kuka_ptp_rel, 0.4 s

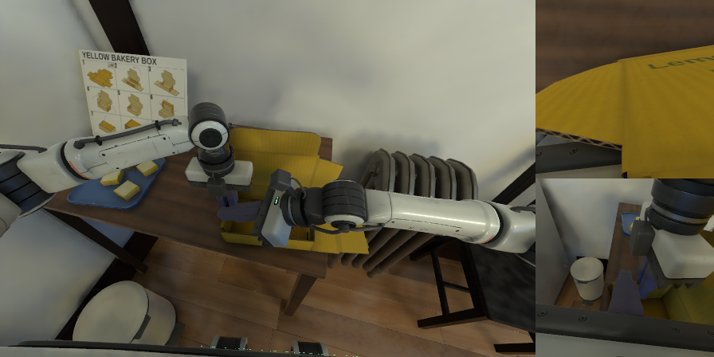R joints 62 35 -84 122 -129 36 17, 378 112 880, 20 83 -51, 97 -24 0, 0. L joints 72 33 -77 106 77 -97 68, 424 116 820, 0 0 -100, -5 -100 0, 9. Torso joints 301. Base. Head 3 49. Camera 148 4 1268, 66 3 -75, 5 -100 0

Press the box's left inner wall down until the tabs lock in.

R: PTP_REL {A1 -1.76, A2 0.05, A3 -0.20, A4 -0.77, A5 -1.71, A6 -0.72, A7 -0.14}
R: GRIP(0.5)
L: GRIP(8.7)
